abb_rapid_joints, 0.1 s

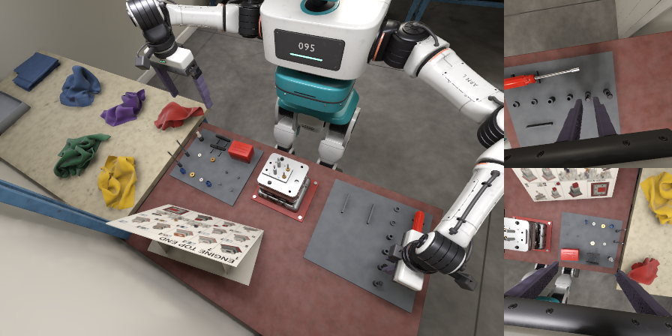R joints 114 59 -81 108 -68 114 -125, 382 -286 359, 0 0 -100, 0 -100 0, 128. L joints 89 56 -102 70 94 -77 -76, 531 435 83, 0 0 -100, 100 0 0, 24. Torso joints 380. Base. Camera 724 209 866, -35 -34 -88, -47 87 -15
T_ROB_R: MoveAbsJ [114.0,59.0,-80.9,107.9,-67.6,113.5,-125.4], vmax, fine, tool0;
T_ROB_R: g_MoveTo 128.0;
T_ROB_L: MoveAbsJ [88.7,55.7,-102.2,70.0,93.8,-77.0,-76.0], vmax, fine, tool0;
T_ROB_L: g_MoveTo 23.9;
Set_torso [380.0];
Set_base [0.0,0.0,0.0];

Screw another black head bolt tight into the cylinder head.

T_ROB_R: MoveAbsJ [114.0,59.0,-80.9,107.9,-67.6,113.6,-125.4], vmax, fine, tool0;
T_ROB_L: MoveAbsJ [86.5,54.9,-102.2,68.9,93.5,-75.0,-76.4], vmax, fine, tool0;
T_ROB_L: g_MoveTo 24.4;
